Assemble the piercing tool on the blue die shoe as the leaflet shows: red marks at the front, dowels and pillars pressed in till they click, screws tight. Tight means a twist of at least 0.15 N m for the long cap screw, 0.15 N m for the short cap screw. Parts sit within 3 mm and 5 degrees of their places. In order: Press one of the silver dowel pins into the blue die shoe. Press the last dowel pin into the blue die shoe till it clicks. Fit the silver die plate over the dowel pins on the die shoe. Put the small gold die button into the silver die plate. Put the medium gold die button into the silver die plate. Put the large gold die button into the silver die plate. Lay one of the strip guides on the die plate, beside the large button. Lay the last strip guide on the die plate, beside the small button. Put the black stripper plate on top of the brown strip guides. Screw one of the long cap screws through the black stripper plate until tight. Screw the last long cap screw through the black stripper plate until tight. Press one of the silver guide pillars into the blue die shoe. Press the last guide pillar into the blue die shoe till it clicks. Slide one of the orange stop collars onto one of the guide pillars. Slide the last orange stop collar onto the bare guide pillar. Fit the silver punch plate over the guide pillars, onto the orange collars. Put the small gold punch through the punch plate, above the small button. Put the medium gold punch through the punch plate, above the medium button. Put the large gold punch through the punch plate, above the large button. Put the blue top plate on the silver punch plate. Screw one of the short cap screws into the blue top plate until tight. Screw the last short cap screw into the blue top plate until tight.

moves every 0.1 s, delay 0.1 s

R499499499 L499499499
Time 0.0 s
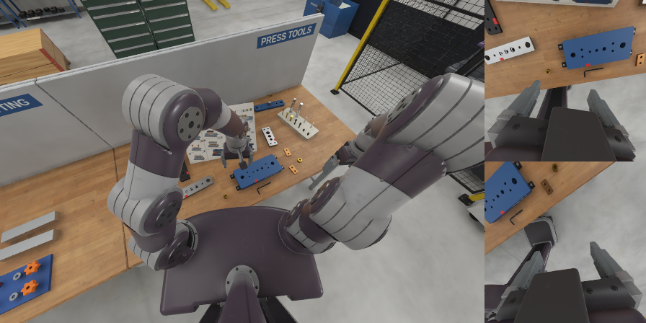C560 R588638320500600500600500509094e553534281 L490652334500600499600500509094e467542294

L493498499500498500500
L484497498500495500500
L468495497500489500500
L450492496500483500500
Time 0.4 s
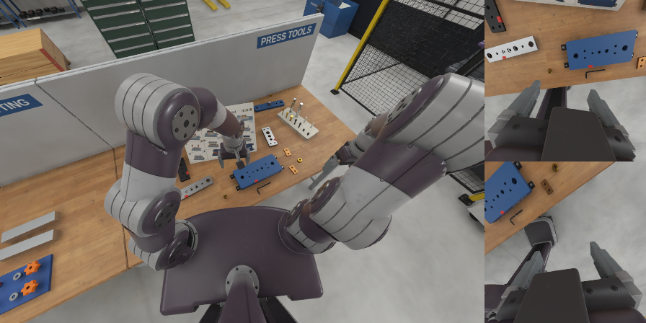C560 R587638320499600500600501509094e553534281 L485651333500600499599500514094e465541294

L439489495500479500500
L435489495501477500500
L433489495500477501500
L433489494500477502500
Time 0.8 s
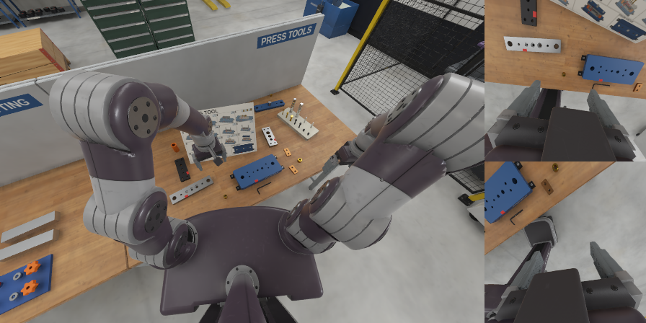C560 R588638320499600500600501509094e554534281 L461647332501600500590499544094e453536289

L434489495500477502500
L434489495500477502500
L435489495500477501500
L440490495500479501500
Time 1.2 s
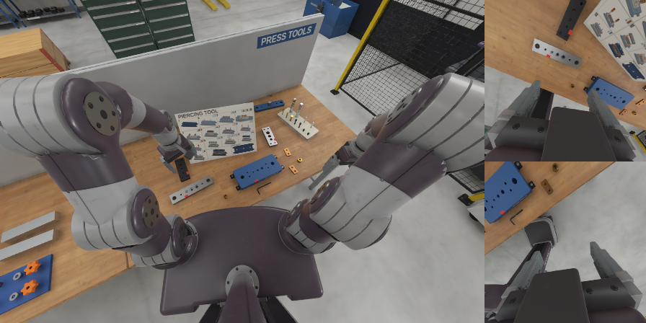C560 R588638320499600500600501509094e554534281 L433642330501600500570499571094e442534284

L450492495499483502500
L462494497499487502500
L476496498500492502500
L489497499500496502500
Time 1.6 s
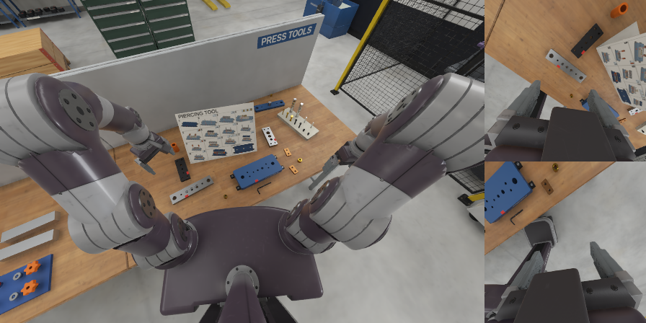C560 R588638320499600500600501509094e554534281 L415640329501600500552499586094e435534283

L496498499
hold
L500500499
hold
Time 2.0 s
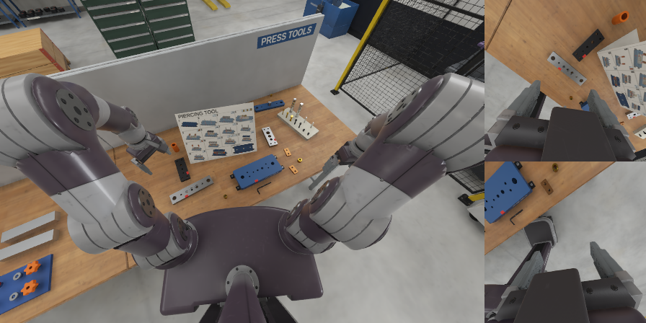C560 R588638320499600500600501509094e554534281 L413639329500600500550500587094e434534283

hold
B500497502
B500491507
B500482515
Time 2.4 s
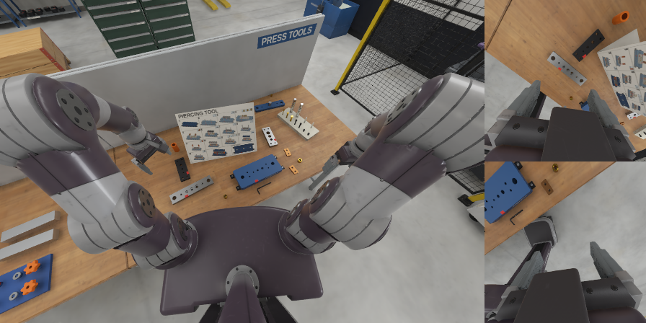C560 R588638320500600500600500509094e555534281 L413640329500600500550500587094e435534283

B500472522
B500462529
B501455536
B501448542
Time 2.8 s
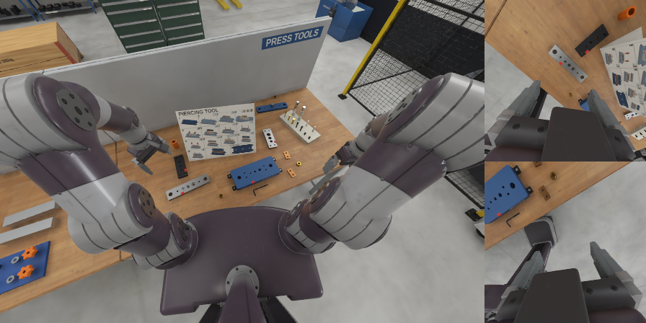C560 R588638320500600500600500509094e553534280 L414639329500600500550500586094e433534284

B501442547
B502437550
L501499500 B502433553
B502431554
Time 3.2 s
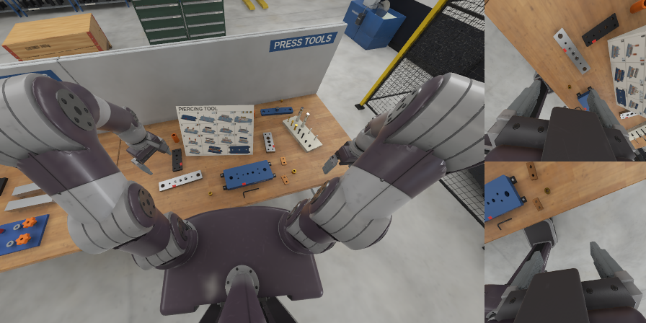C560 R588638320500600500600500509094e552534280 L413639329500600500550500587094e432534284

B503429556
B503431555
B502433554
B502435552
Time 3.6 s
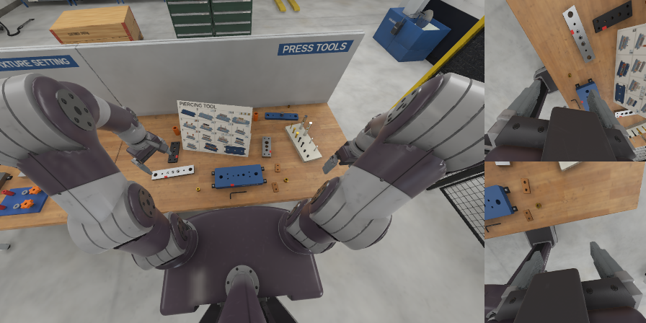C560 R587638320499600500600501509094e550534280 L413639329500600500550500587094e430534284

B502439548
B501444544
B501452538
B501459533
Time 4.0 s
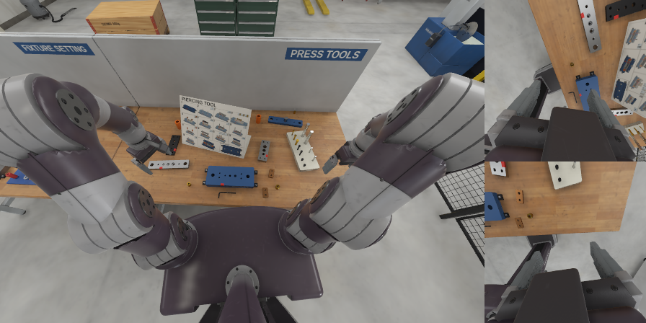C560 R587638320499600500600501509094e551534280 L412639329500600500550500587094e431534284

B500468526
B500477519
B500486511
hold
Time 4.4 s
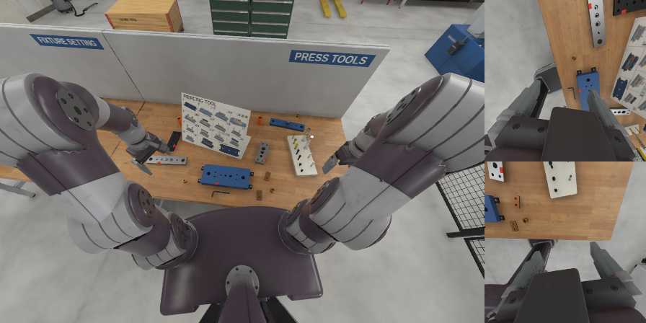C560 R587638320499600500600501509094e552534280 L412639329500600500550500587094e432534283

hold
hold
hold
hold
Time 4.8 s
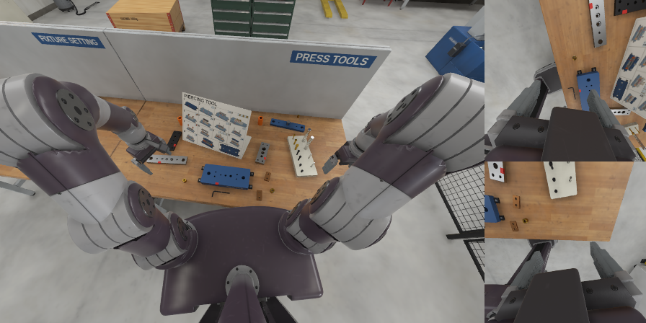C560 R588638320500600500600500509094e554534281 L413639329500600500550500587094e435534283

R502507507500500500460
R503515516500500500460
R504526529500499500460
R506536540501499500463
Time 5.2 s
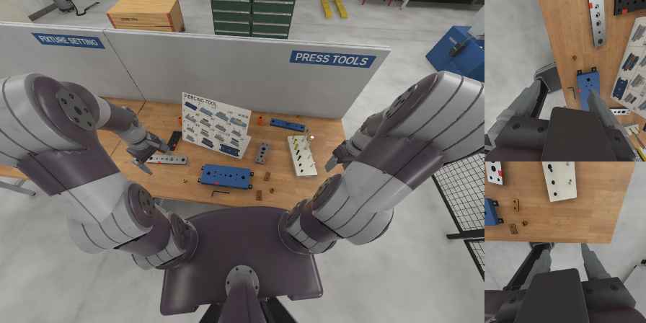C560 R589644327499600499600501509052e559538289 L413639329500600500550500587094e434534283

R507542547501499500500
R508544548
R508545549501499499500
R507545549
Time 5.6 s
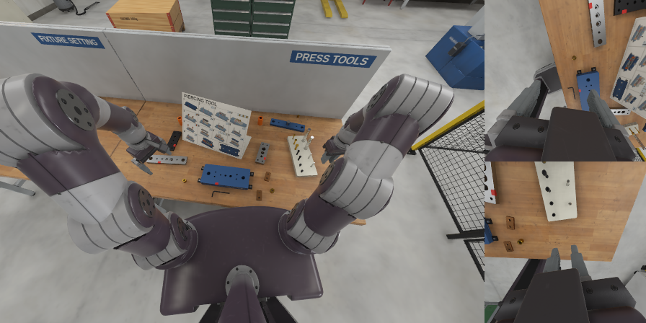C560 R592661344499600498599501510024e566548304 L413639329500600500550500587094e434534283

R506544549502499499500
R507543548
R507541546502499500500
R506538542
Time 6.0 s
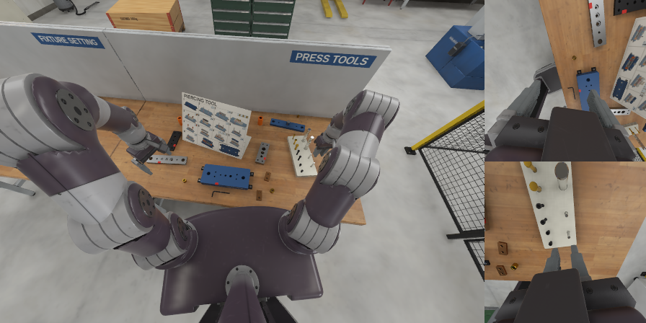C560 R595680365499600498599501512024e572568322 L413639329500600500550500587094e434534282

R505531533502499499500
R503522524
R501510513
R500503505
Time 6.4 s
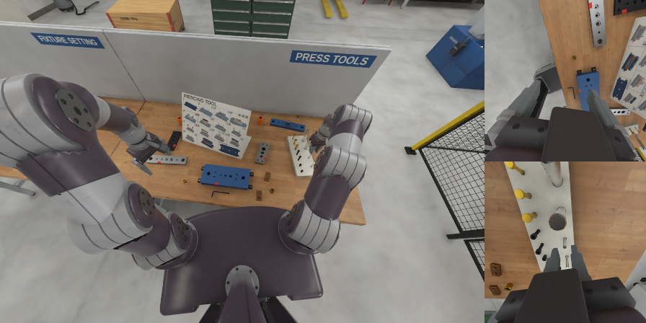C560 R596692377499600499599501513024e574587331 L413639328500600500550500587094e434534282

hold
hold
hold
hold
hold
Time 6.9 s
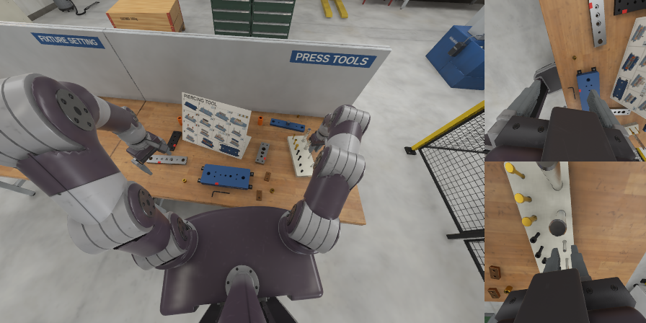C560 R597693378500600500599500513024e574588332 L413639329500600500550500587094e434534282

hold
R499498498
hold
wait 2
R499505495
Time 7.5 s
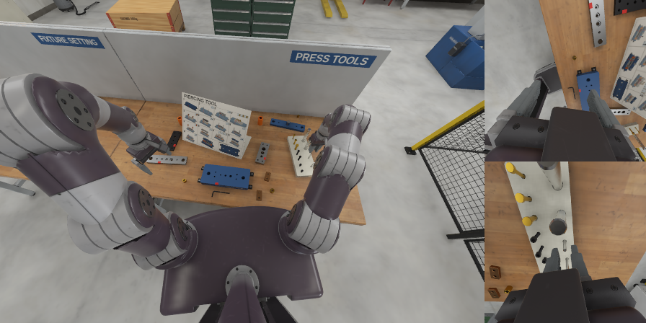C560 R596693378500600500599500513024e574588332 L413639329500600500550500587094e434534282

R499512492
R499516493
R499516496
R499515499
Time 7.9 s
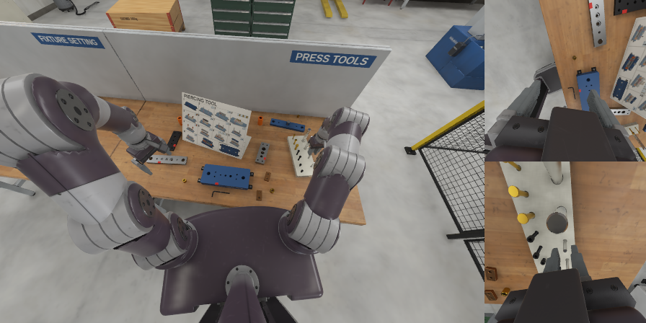C560 R596697376500600500599500513024e574590332 L413639329500600500550500587094e434534282

R499512499
R500506499
hold
hold
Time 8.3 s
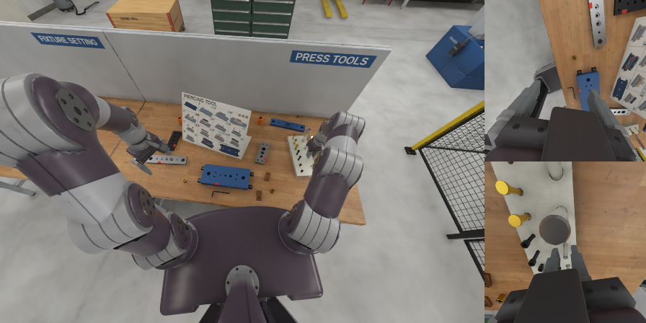C560 R596703376500600500599500513024e575594332 L413639329500600500550500587094e434534282

R499498499501500501476
hold
R500499499500500500500
hold
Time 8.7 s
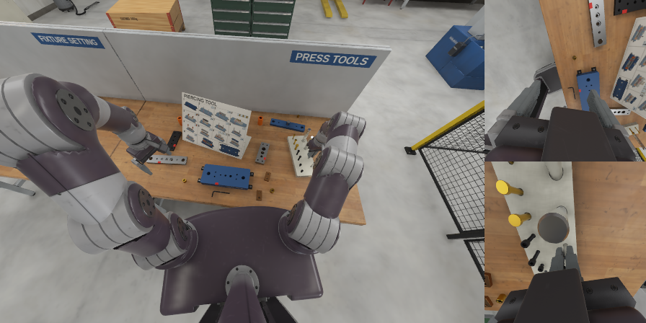C560 R596703376499600501599501513007e575594332 L413639329500600500550500587094e434534282

hold
hold
R499493499
R499487499
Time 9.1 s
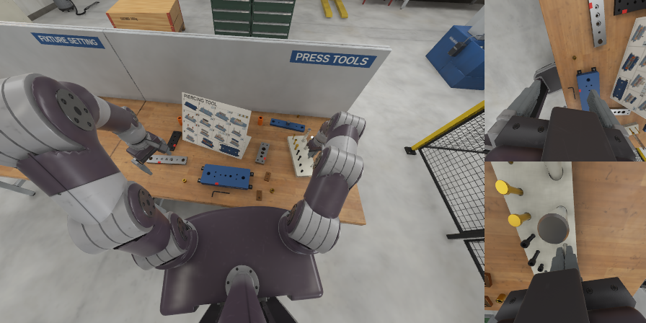C560 R596702376499600500599501513007e575594332 L413639329500600500550500587094e434534282

R499484499
R498483495
R492483484
R485482471500499500500
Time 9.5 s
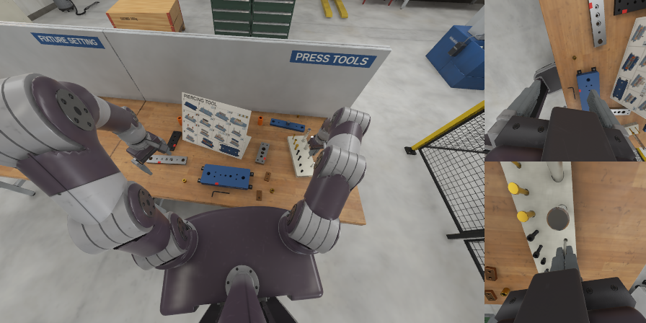C560 R596696374500600501599500513007e574589331 L413639329500600500550500587094e434534282

R474480459
R464478453499499500500
R451483459
R441490469499499501500
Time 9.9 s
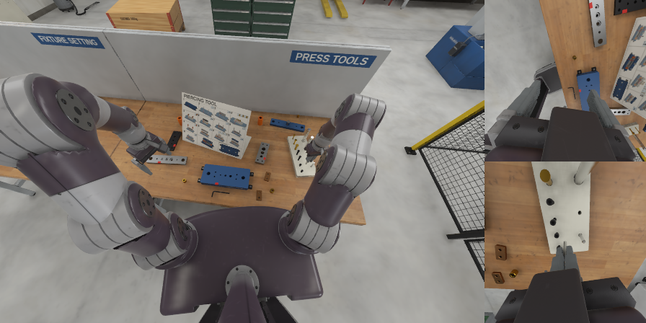C560 R580687357501600501599499514007e566569324 L413639329500600500550500587094e434534283

R435496478
R433499483499499501500
R432500484499498501500
R432499484
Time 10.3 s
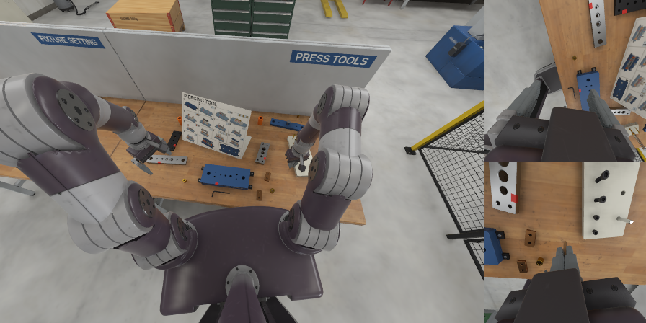C560 R556686349501600500599499515007e554565323 L413639329500600500550500587094e434534283

R433499484
R433500484500499502500
R432499484
R432499484
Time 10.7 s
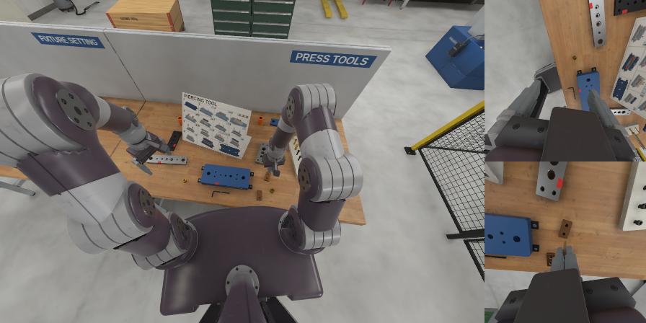C560 R529686343501600500599499517007e534563322 L413639329500600500550500587094e434534283

R432500484499499501500
R433500485
R432499485500499502500
R432500487500498502500
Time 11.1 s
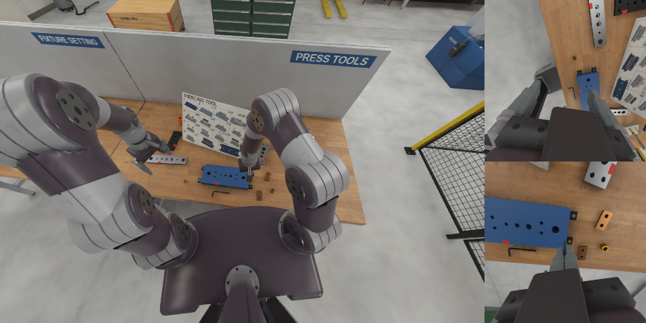C560 R500686337501600500598499518007e514563316 L413639329500600500550500587094e435534283

R433503493
R433506503
R439509514
R448510521500499502500
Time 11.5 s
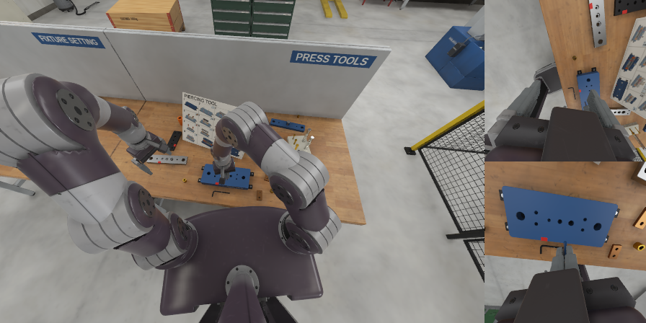C560 R472688337501600500598499519007e498569312 L413639329500600500550500587094e435534283

R462510521
R474508518
R486504510
R494501504
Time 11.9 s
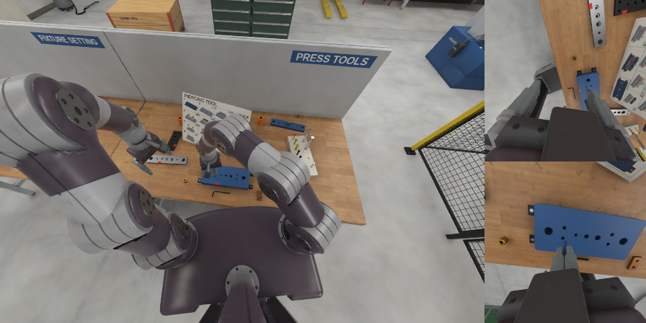C560 R458692345500600499598500520007e490580314 L413639329500600500550500587094e435534282

hold
R500499500
hold
hold
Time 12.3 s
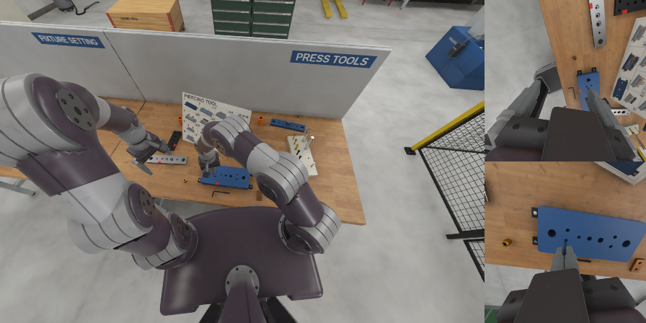C560 R457692345499600500598501520007e489581315 L413639329500600500550500587094e435534283

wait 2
R502499498
hold
R502500499
hold
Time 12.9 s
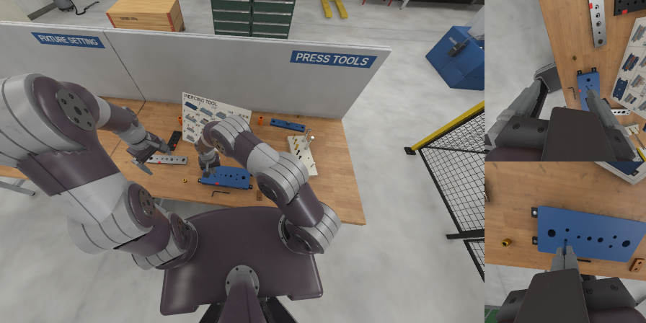C560 R457693345499600500598501520007e489581315 L413639329500600500550500587094e435534283

hold
hold
R501504498
R502509497
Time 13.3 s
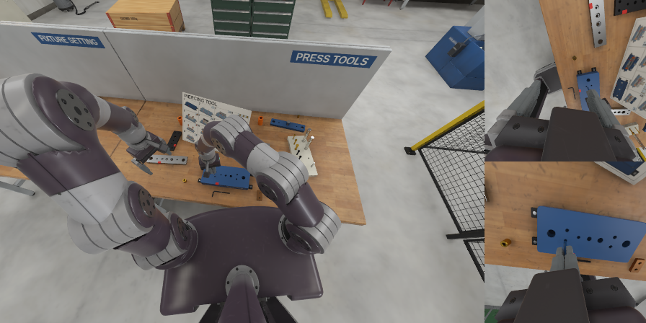C560 R457693345499600500598501520007e489581315 L413639329500600500550500587094e435534283

R502511497
R501510498
R501513499
R501516499
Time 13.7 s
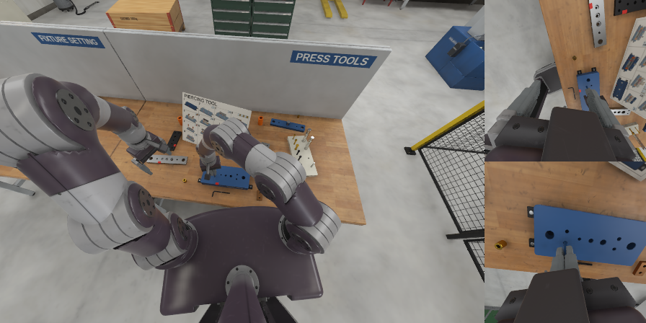C560 R457698345500600500598500520007e488584315 L413639329500600500550500587094e435534283

R501515499
R501512499
hold
hold
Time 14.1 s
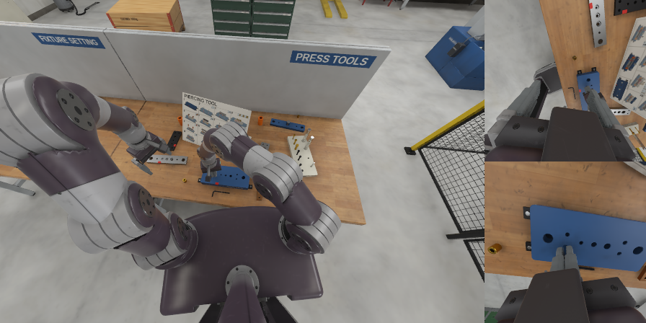C560 R457703345500600500598500520007e487589317 L413639329500600500550500587094e434534283

hold
R501501499
R501498499
R501497499
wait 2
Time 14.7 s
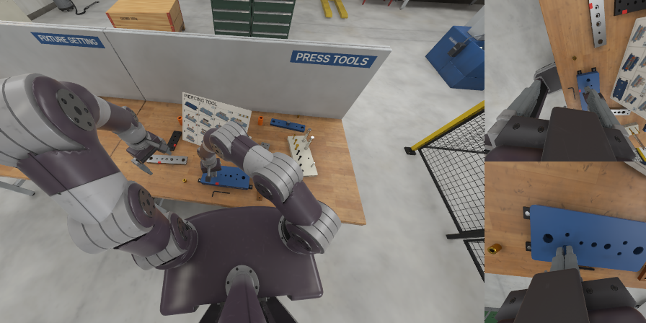C560 R457702344500600500598500520007e488588316 L413639329500600500550500587094e435534283

R501497499500500500510
hold
hold
hold
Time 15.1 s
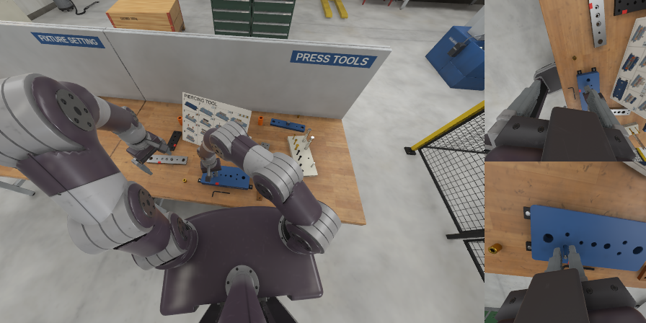C560 R457702344500600500598500520017e488588316 L413639329500600500550500587094e435534283

R501498499
R501490499
R503482499500500500508
R510480500
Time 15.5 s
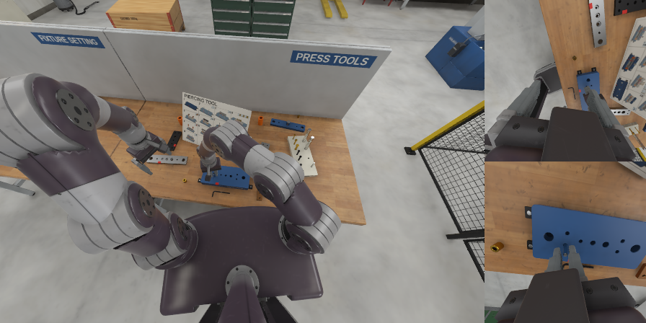C560 R457699344500600500598500520017e488587316 L413639329500600500550500587094e435534282

R520483501
R539487504
R556490507
R565494507500501500500
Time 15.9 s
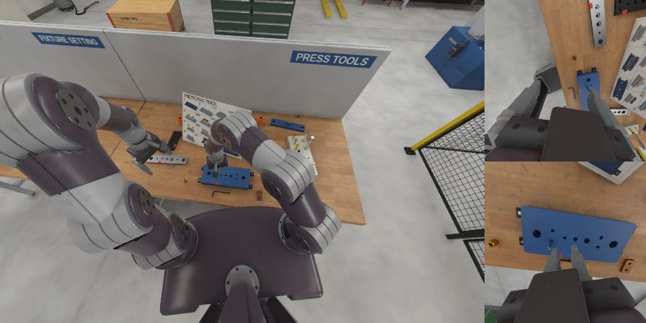C560 R469693346499600500598501520025e494578317 L413639329500600500550500587094e435534283

R569498507
R570500507500501499500
R570500507
R570499507500501499500
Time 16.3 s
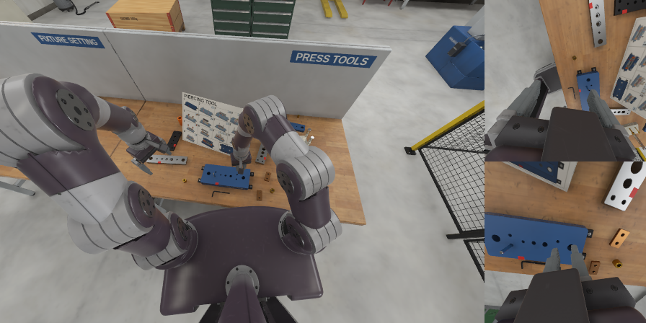C560 R497692349499600500598501519025e510572322 L413639329500600500550500587094e434534283

R569499507500502499500
R571500507
R571500508500501498500
R570500508
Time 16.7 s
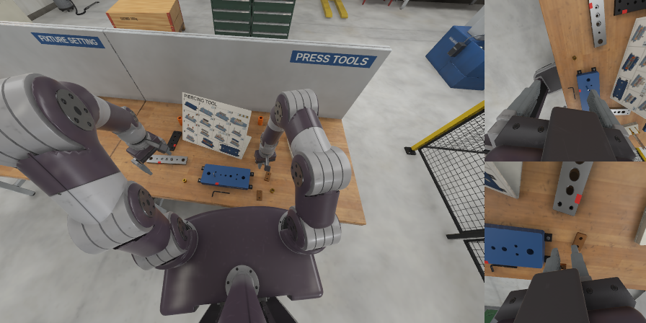C560 R526692353498600500599502517025e529570326 L413639329500600500550500587094e434534283

R570499508500501499500
R571499508
R571499508501502498500
R570500507
